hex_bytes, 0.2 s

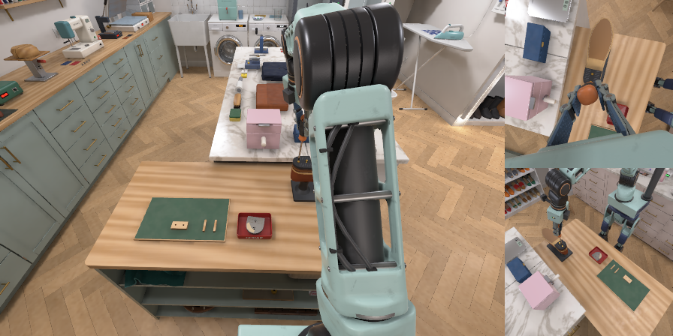R 173 419 632, 24 96 14, 44 2 -90, 32. Base. Camera 765, 0 69 72, 100 0 0

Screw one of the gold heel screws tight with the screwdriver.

80281D80594F80F2E7FFF800800800
